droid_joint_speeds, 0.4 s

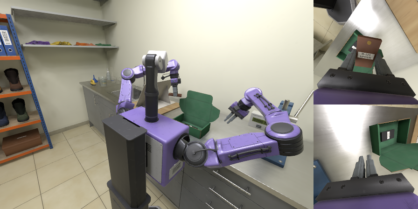R joints 138 56 55 94 -12 -97 59, 504 -224 163, 0 47 -88, -1 88 47, 10. L joints 151 34 52 86 -3 -111 16, 486 174 252, 4 -14 -99, 85 52 -4, 54. Torso joints 675. Base. Camera -376 -427 579, 68 63 -37, 68 -73 2

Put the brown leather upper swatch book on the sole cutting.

[0.00, 0.00, 0.00, 0.00, 0.00, 0.00, 0.00, 0.89, -0.42, -0.29, 0.25, 0.20, -0.41, 0.59, -0.49, 0.48, 0.000, 0.000, 0.000, 0.000]
